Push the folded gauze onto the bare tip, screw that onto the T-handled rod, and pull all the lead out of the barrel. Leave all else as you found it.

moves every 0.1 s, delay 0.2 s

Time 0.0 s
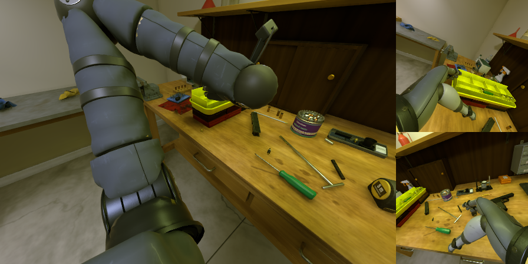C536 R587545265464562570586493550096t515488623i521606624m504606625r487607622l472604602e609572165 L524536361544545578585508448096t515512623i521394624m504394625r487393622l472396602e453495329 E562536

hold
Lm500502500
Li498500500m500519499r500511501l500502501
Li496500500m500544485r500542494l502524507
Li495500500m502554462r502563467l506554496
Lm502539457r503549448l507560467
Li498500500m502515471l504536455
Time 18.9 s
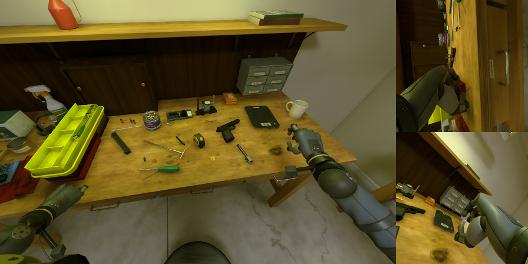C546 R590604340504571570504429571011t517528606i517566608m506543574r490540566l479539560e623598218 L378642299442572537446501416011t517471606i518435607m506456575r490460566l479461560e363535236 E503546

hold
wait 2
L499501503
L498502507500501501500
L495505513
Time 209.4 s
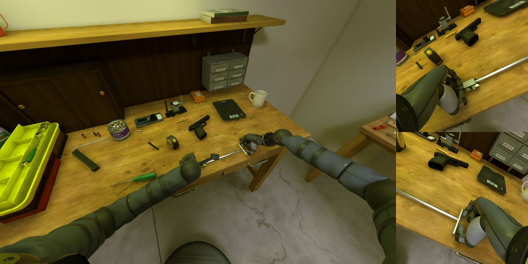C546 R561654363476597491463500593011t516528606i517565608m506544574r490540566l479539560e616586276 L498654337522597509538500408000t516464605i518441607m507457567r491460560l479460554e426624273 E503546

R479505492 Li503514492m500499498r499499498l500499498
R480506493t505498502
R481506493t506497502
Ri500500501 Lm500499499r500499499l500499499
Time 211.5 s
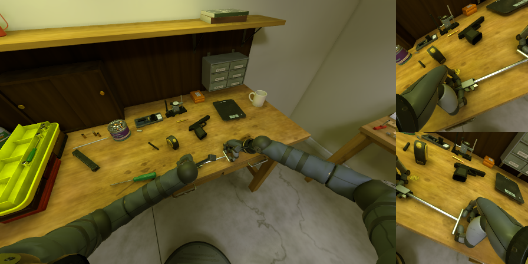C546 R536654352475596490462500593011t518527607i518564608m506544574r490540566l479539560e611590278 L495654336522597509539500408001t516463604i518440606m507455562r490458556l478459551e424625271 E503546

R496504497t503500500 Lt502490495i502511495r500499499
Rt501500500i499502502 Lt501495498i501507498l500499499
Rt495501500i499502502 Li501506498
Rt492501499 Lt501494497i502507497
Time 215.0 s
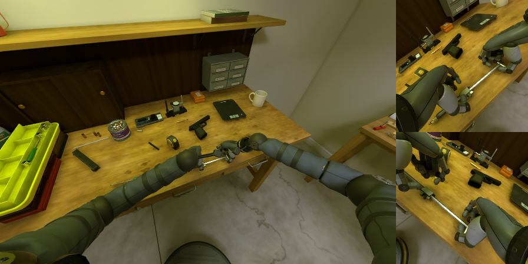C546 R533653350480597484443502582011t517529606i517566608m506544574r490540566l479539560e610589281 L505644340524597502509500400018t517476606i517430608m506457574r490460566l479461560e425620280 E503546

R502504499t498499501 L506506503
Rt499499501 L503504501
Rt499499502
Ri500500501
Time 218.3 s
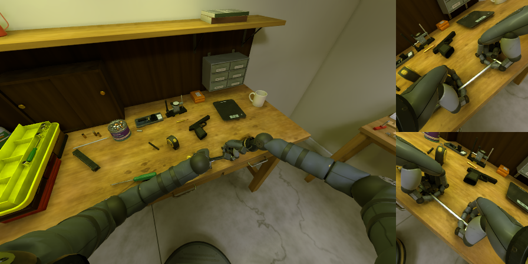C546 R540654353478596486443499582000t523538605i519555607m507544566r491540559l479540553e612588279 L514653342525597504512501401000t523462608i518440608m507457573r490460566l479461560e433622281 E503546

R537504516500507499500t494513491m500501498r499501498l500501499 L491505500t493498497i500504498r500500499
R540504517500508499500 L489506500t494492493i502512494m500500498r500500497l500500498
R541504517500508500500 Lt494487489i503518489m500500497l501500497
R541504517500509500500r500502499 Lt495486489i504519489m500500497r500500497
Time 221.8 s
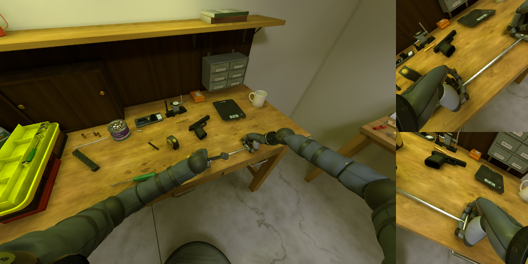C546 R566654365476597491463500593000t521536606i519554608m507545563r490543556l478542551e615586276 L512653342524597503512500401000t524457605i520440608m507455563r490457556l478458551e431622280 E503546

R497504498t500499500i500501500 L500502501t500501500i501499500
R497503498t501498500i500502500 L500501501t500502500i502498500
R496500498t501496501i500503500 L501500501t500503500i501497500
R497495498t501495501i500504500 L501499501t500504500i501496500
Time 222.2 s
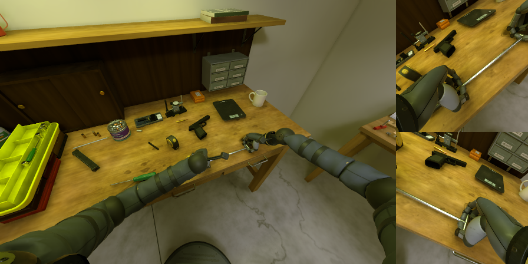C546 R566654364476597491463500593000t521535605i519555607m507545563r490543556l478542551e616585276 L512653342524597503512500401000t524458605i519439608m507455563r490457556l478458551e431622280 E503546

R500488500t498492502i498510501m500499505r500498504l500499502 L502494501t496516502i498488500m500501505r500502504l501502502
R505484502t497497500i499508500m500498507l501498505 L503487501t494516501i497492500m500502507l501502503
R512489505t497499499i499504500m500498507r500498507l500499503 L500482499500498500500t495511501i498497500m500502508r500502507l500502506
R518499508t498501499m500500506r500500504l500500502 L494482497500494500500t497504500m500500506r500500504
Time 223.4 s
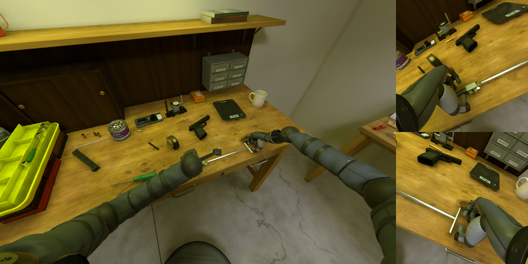C546 R573654367476597491463500593010t518529606i518565607m507543574r490541565l478540558e615586277 L499648338523597509538500407018t517476606i517429608m507456574r490459565l479461559e427623275 E503546

L500501500
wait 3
Rt498499501
hold
hold
R500503499 L500503501500501500500t500495500i501505500
R500504498500501500500 L499506502
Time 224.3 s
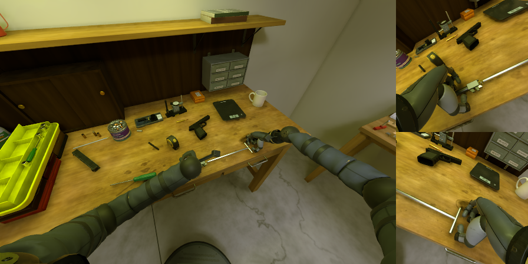C546 R573654367476597490463500593010t518529606i518565608m507544574r490540566l479539559e615586277 L498649338522597509537500407018t517476606i517429608m507456574r490460566l479461560e427624275 E503546

R500504497t499499502 L498509501500501500500i500505500
R499504496 L498510501500501499500i500505500
Rt499499502 L499509501t500499500i500505500
L500507501t500498500i501506500
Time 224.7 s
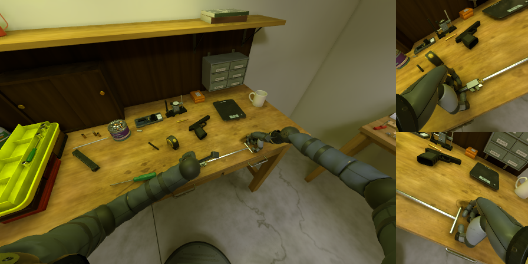C546 R572654367476597491464500593009t516530606i518565608m507544574r490540566l479539559e616586276 L498652338523597508536500407010t517471606i517436608m507456574r490460566l479461560e425624273 E503546

R500504498t500497502 Lt500497500i501506500
Lt501496500i501506500
R499504497t501496502 Lt500501500i500506500
R497504497 Lt500498498i500503497
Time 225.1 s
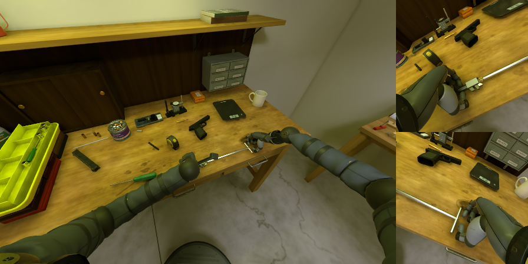C546 R572654367476597491464500593009t516530606i518565608m507544574r490540566l479539559e616586276 L498653338523597509536500407004t517469607i519442609m507456573r490460566l479461560e425624273 E503546

R493504496 Lt501490495i502508494m500500498r500500498l500500498
R489504494 Lt502484492i503513491m500500497r500500497
R486504493t502497502 Lt502484492i503514491m500500497r500500497l501500497
R485504493t502497502 Lt501484492i503516491m500500497r500500497
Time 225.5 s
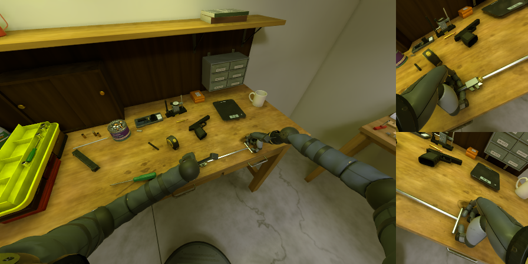C546 R570654366476597491464500593010t516529606i518565608m507544574r490540566l479539559e616586276 L497654338523597508536500407002t518467606i519444607m507456572r490460564l479461558e425624273 E503546

R485504493 Lt501488495i503513494m500500497r500500497l501499497
R485504493 Lt500493497i501509496m500500497r500500497
R485504493 Lt501492496i502510495m500500497r500500497l500500498
R482504492 Lt501490495i502512494m500500497r500499497l500500498
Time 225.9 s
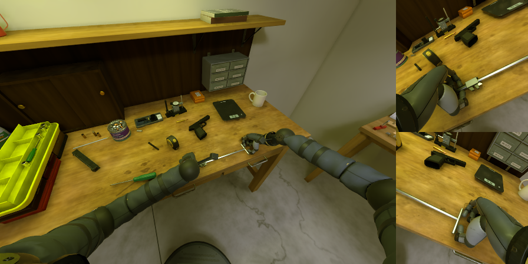C546 R565654364476597491464500593011t517528607i518565608m507544574r490540566l479539559e616586276 L498653338523597509536500407002t517466606i518443608m507456568r490460561l479460555e425624273 E503546

R480505492t503498501 Lt502489494i503513492m500500497l500500498
R480505492t503499501e499499502 Lt503487493i503515491m500500497r499499498l500499498
R479504492 L502501500500501500500t504485492i504516490m500499498
R478504492t504499502i500501501 L504501501r499499499l500499499
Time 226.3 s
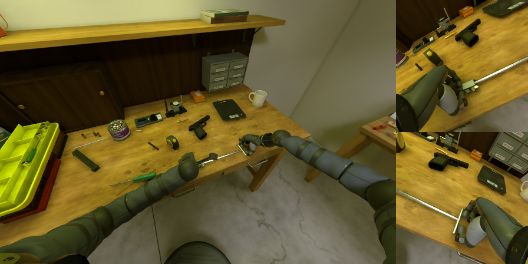C546 R561654362476597491465500594011t516528606i518565607m507544574r490540566l479539559e616585276 L496653338522597509536500407001t516466606i518443608m507456564r490459557l479460552e424624273 E503546

R479505492 Ll500499499
R479505492t505499501 Lr500498499
Ri500500502
Rt506499501
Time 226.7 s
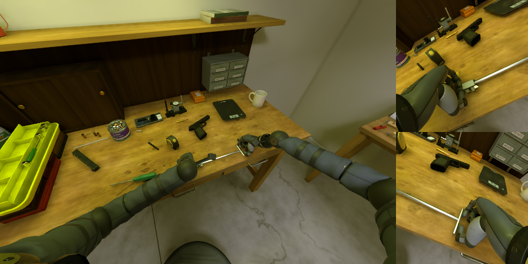C546 R559653361476597492466499594011t515528607i518565607m507544574r490540566l479539559e616585276 L495653338522597509537500407002t516466606i518443608m507455563r490458556l478459551e423624273 E503546

R484505494499498500500
Rt507500501
hold
hold
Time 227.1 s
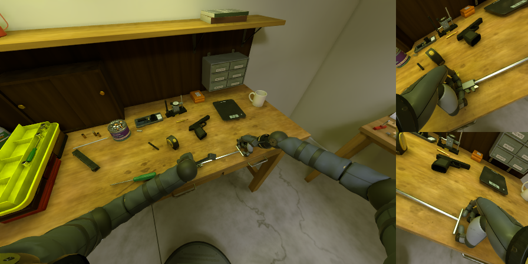C546 R558653361476597492466499594011t515528607i518565607m507544574r490540566l479539559e616585276 L495653338522597509537500407002t516466606i518443608m507455563r490457556l478458551e423624273 E503546

R481505493t508500500i500501502 L510501501
R477505491
R470505488t509501500 L510501500
R464505486498497501500i500501503 L510501499
R461505484 L509501498
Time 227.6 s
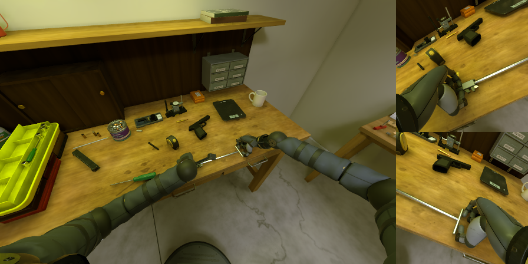C546 R555653360476597492466499594011t516528607i518565607m507544574r490540566l479539559e616585276 L495653338522597509537501407002t516466605i518443608m507455563r490457556l478458551e423624272 E503546

R460505483498497501500t509501500 L509501498
R461505483
R463505484498497500500t509502500 L510501499
R466505485
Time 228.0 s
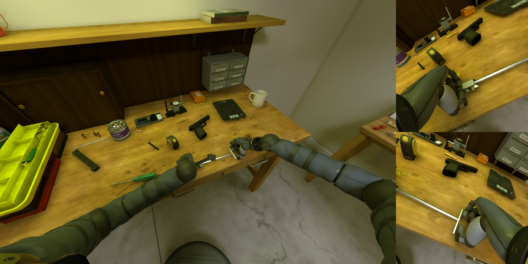C546 R547653356476597491465500594011t516528607i518565607m507544574r490540566l479539559e615587276 L494653337522597509537501407002t516466605i518443608m507455563r490457556l478458551e423624272 E503546

R468505487t509502499
R471505488i499502503
R473505488t509503499
R476505489t510503499
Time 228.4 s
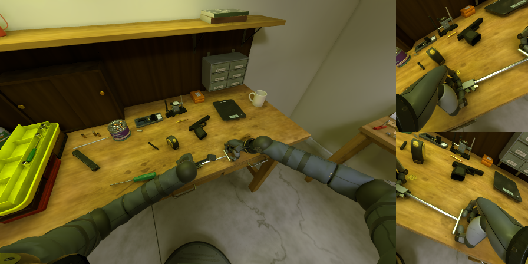C546 R539653353476597491464500593011t517528607i518565607m507544574r490540566l479539559e612589278 L494653337522597509537501407002t516466605i518443608m507455563r490457556l478458551e423624272 E503546

R486504494t506502499
Rt495499500 Lt501486492i503515491
Rt492499500 Lt502485491i504516490
Ri500502501
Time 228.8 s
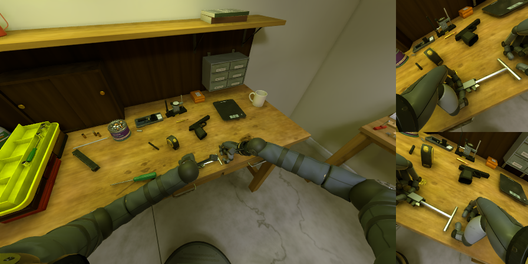C546 R533654350475596490463500593009t524530606i517565608m507544574r490540566l479539559e611591278 L497653337523597509536500407002t517466606i518443608m507455563r490457556l478458551e424624272 E503546

hold
hold
R499504499
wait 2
R501501499 Lt501488494i503513493
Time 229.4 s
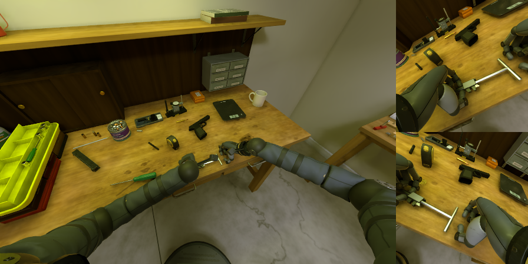C546 R533654350476596490463501593010t518529606i518565608m507544574r490540566l479539559e610591278 L497653337523597509535500406002t517466606i518443608m507455563r490457556l478458551e424624272 E503546

R502497500500499500500t499499501 Lt500496498i501505498
R502491500500496500500i499502501 Lt500501500i500499500
R499485499500493500500 Lt500502500i500498500
R489485495500488499500i500499499 L499501500t500504500i500497500
R479490491500484500500e495492511 L499499500t500504500i499497500
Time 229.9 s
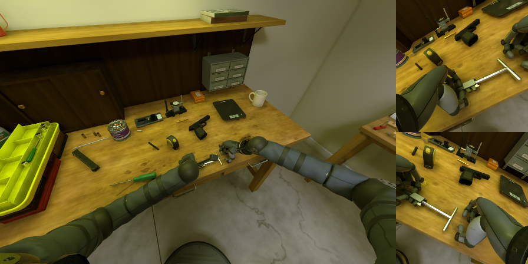C546 R533650350476596488458501591012t517528607i517567609m507544574r490540566l479539559e611589279 L497653337523597509535500406004t517467606i518441608m507455563r490457556l478458551e424624272 E503546

R473500488500483500500t500500499e490497512 L497495500t499510500i498488500m500501505r500502504l500501504
R475508489500486500500 L496490499m500502507r500501503l500501503
R483514492500491500500 L497485499500501500500t500503501i499494500m500501507r500502506l501502506
R494515497 L498481499500504500500m499500506r500500504l500500503
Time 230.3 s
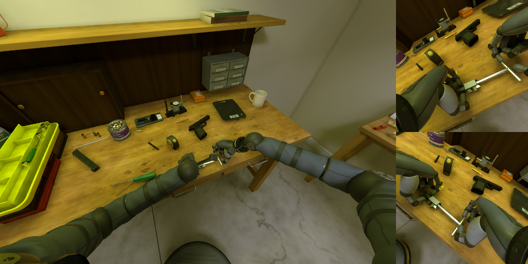C546 R523650345480597484439501579011t517528606i517566608m507544574r490540566l479539559e608588283 L496652336523597508535500406018t516477606i517431608m507456568r490458559l478459554e424624272 E503546

R504512501 L501483500500509500500t500499500r500500504l500500503e490492510
R511508503500501500500 L503488501500515500500r500500502l500500502
R518507505500503500500t499500501 L504494502500517500500m500500501r500500502
R522507506500504500500t497500501 L504498503500516500500
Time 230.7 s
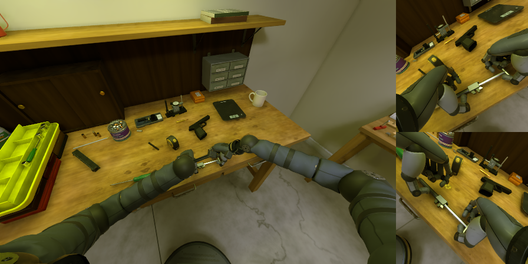C546 R522653345480597483436500577011t519529606i517566608m507544574r490540566l479539559e606589284 L496645336523597507526500404018t517476607i517430608m506457573r490459563l478460557e422622275 E503546

R523507507500505500500 L505500503500510500500r500500501l501500501
R521507506500504501500t495500501 L505500503499504500500r500501501
R517507504500503501500t495499501 L509500504
R512507503501502500500t494499501 L514501506l500501501
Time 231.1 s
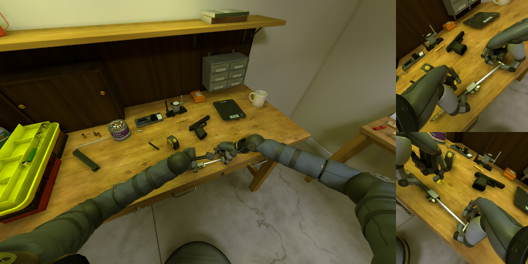C546 R530653348479597484441501581010t520529606i517566608m507544574r490540566l479539559e610588282 L498644337524597502508500400018t517476606i517430608m506457574r490459565l479460559e418619278 E503546

R508507501 L520502507
Rt494499500 L523503508
L521506508
Rt495499500 L517509507
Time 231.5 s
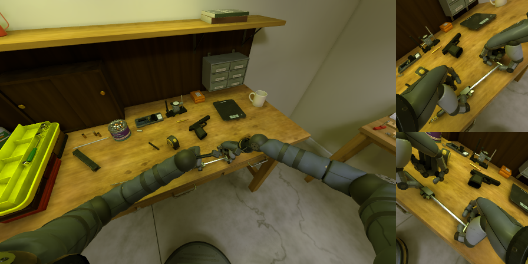C546 R533653349479597485443501582010t518529606i517566608m507544574r490540566l479539559e611588281 L506645339524597501508499400018t517476606i517430608m506457574r490460566l479461560e425620281 E503546

R503507500500500501500 L512509505
L507507503
hold
hold
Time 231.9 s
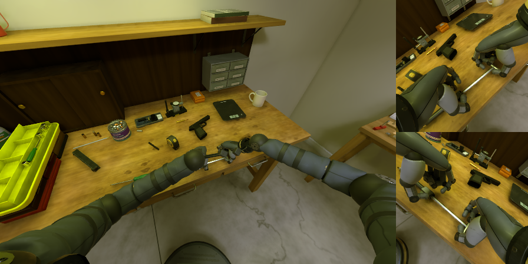C546 R533653349479597485443501582011t517528606i517566608m507544574r490540566l479539559e611588281 L511648341524597501508499400018t517476606i517430608m506457574r490460566l479461560e430620281 E503546

hold
hold
L501501502
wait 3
Rt499505500i501494499 L501503501t501495500i501505500
Rt500505500i501494500 L502507501501499500500
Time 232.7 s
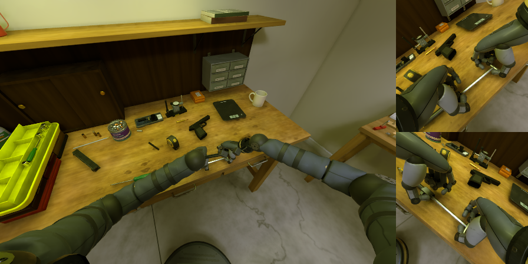C546 R533653349479597485443501582011t517528606i517566608m507544574r490540566l479539559e611588281 L511648341524597501508500400018t517476606i517430608m506457574r490460566l479461560e430621281 E503546

Ri501495500 L503511500501498500500i501505500
Ri501495500 L503511500500498500500i500505500
Rt498503500i500495500 L501509501t500499500i500505500e500500500
Rt498503500i500495500 L500506501t500498500i500505500
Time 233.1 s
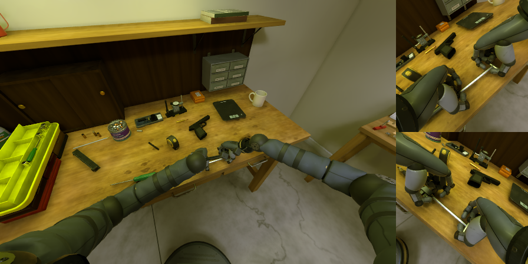C546 R533653349479597485443501582005t520532607i519559608m507544574r490540566l479539559e610588281 L512651341524597503510500400010t517471606i518436608m506457574r490460566l479461560e431622280 E503546

Rt498504500i501495500 Lt500497500i501505500
R504505500t498505499i500500499 Lt500496500i501505500
R506505501i500501499 Lt500496500i501506500
R508505502t497505499 Lt500496500i500501499
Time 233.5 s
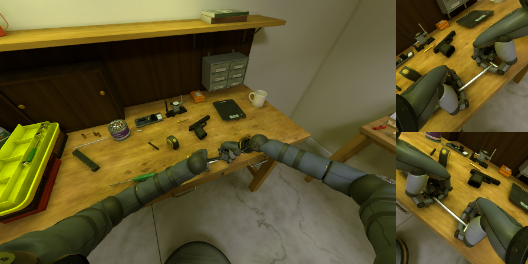C546 R533653349479597485443501582001t520533607i519555609m507544574r490540566l479539559e611588280 L512653341524597503510500401004t517468606i519442608m506457574r490460566l479461560e431621280 E503546

R511505504501499500500t497505500 L501502501t500497500
R514505505 L500503501t500501499i500502499
R517505507t497504500i500499500 L499504502t500496497i501508497m500500499r500500499l500499498
R521505508500501500500t496504499 L499505502t500489493i503514493m500500497r500500497l501500497
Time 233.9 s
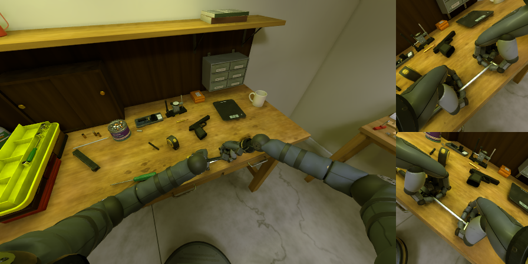C546 R536653350479597485442500582000t521538607i518558608m507544574r490540566l479539559e611588280 L512653341524597503510500400001t519466607i519443608m506457574r490460566l479461560e431621280 E503546

R526506510500504500500t495501498i501496498 L498505502t500484491i504516490m500500497l501500497
R530507512500505500500t495507494i502490494m500500497r500500498l500500498 L497504503m500500497r500500497l501499497
R535508515500507499500t496513490i503484489r500500497e507496495 Lt496487492i503517489m500500497r500500497l501499497
R538508516501507499500t496515490i503483489m500500497r500500497l501500497e508495495 L494504501t495487492i504516490m500500497r500500497
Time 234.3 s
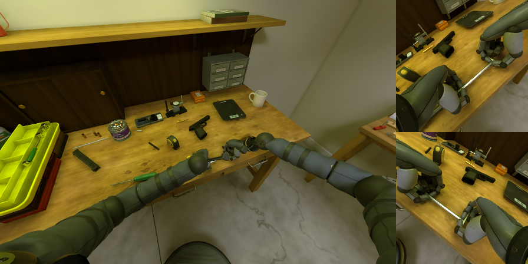C546 R541653353477596485445500584000t524539606i519559609m507544573r490540566l479539559e613587279 L513653342525597503510501400000t526462605i519445608m506457570r490460562l479461556e432621281 E503546

R542508518501508499500m500500497r500500497 L493505500m500500497r500500497l500500498
R545508519500509498500m500500497r500500497l501501497
R547509520500510498500m500500497r500500497 Lt492489491m500500497r500499497l500500498
R548509519500510499500
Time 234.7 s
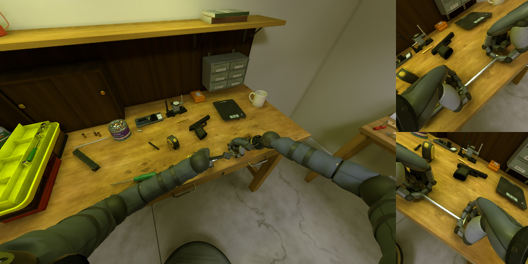C546 R549653357476596488451499587000t524539606i519558608m507544569r490540562l479539555e615586279 L515653343525597503510501400000t529460606i519444609m506457566r490460559l479460554e433621282 E503546

R548509519500510499500t497516489m500500497r500500497l500500498
R546510518499510498500 Li504518488m500499499r499499499l500499499
R541510516499509498500m500500497r500501498l500500498
R536510513499508498500
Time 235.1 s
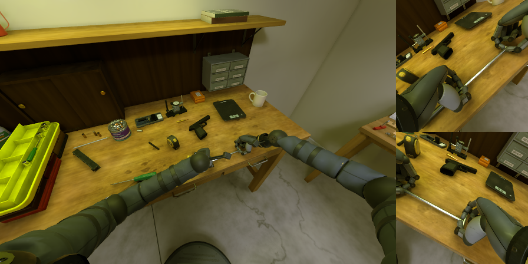C546 R558653362475596490458498591000t523537607i520557608m507544566r491540558l479540553e616585278 L515653343525597503509501400000t529460606i518444609m506456564r490459557l479460552e434621282 E503546

R531510510 Lm500499499r500498499l500499499
R529510508498506498500m500501499r499501499l500501499
hold
hold
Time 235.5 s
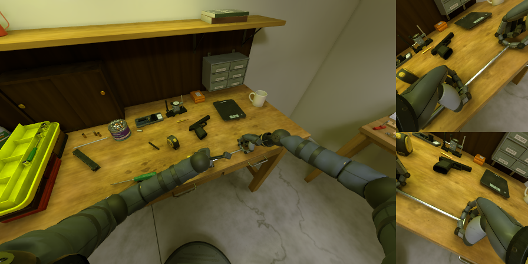C546 R560653363474596492460497592000t522537607i520556608m507544564r490541557l479540552e616585277 L515653343525597503509501400000t529459606i519444609m506455563r490457556l478458551e434621282 E503546

R529510508r500501499l500501500
R531510509
R533510511
R535510511
R534510511
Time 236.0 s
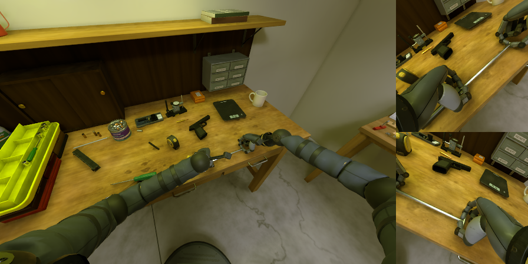C546 R561653364475596492460497592000t522537607i520556608m507545563r490542556l478542551e616586277 L515653343525597503509501400000t529459606i519444609m506455563r490457556l478458551e434621282 E503546

R533510510
hold
hold
hold
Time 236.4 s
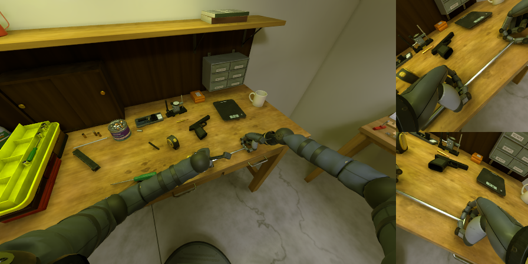C546 R568653366476597493462497592000t521537607i519557608m507545563r490542556l478542551e616585277 L513653343524597503510500400000t527461606i519445608m506455563r490457556l478458551e432621281 E503546

hold
R508510500
R504510498
R500510496
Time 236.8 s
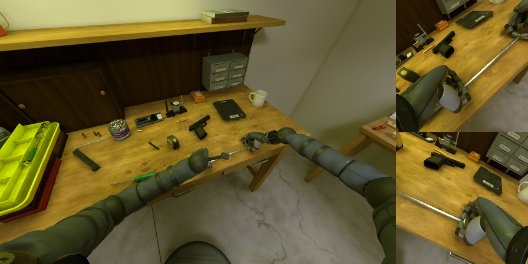C546 R568653367475597493462497592000t521537607i519557608m507545563r490542556l478542551e616585277 L513653343525597503510500400000t527461606i519445608m506455562r490457556l478458551e432621281 E503546

R497510495
Li503516489
R498510496
hold
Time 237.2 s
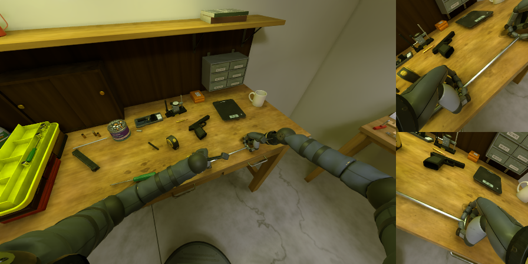C546 R566653365476597493463497593000t519537607i518557608m507545563r490542556l478542551e616585276 L512653342524597503510500400000t525462605i519446608m506455562r490457556l478458551e431621281 E503546

hold
R499510497t501513492i502488493r500501500 L498504501t497490494i502512492
R498510496t501505498i501496498 L498503501t499496498i501505498
R496509497t499499501i497501500r500499500 L499503501t500501500i500499500
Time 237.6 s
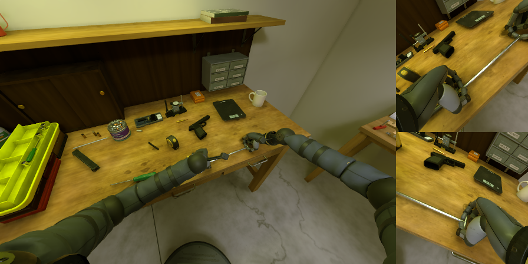C546 R566653365476597493464498593000t518538607i519557608m507545563r490542556l478542551e616585276 L512653342524597503510500400000t525462605i519446608m506455562r490457556l478458551e431621281 E503546

R495508496t500497501i495502499r500499500 L500502502t500502500i500498500
R497503497t500495501i498504500 Lt499503500i499497499
R497498498t501494501i499504500 L501499502t499504500i499496500
R500491500499499500500t500490502i498507501m500499505r500500503l501498502 L502494501t497512502i498485500m500501505r500502504l500502504
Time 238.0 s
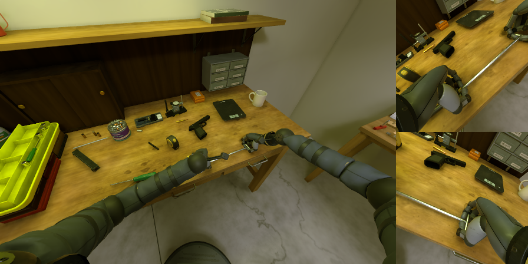C546 R565654364476597492464499593000t518537605i519559607m507545563r490542556l478542551e616585276 L512653342524597503510500401000t526464605i519444608m506455562r490457556l478458551e431621281 E503546

R504486503499498500500m500498507r500499504l501497503 L502487501500499500500t495516501i498485500m500502507l500501503
R512491507499497500500t499497500i500502500m500499507r500499507l500498505e499493505 L499483499500497500500t493509500i499491499m500502508r500502506l501502506
R518501510499497500500m500500506 L494482496500493500500t495501500i500498500m500500506l501500503
R517510509499498500500r500500504l500500503 L485487491500486501500t497498500i500501500m500499504r500500504l500500503
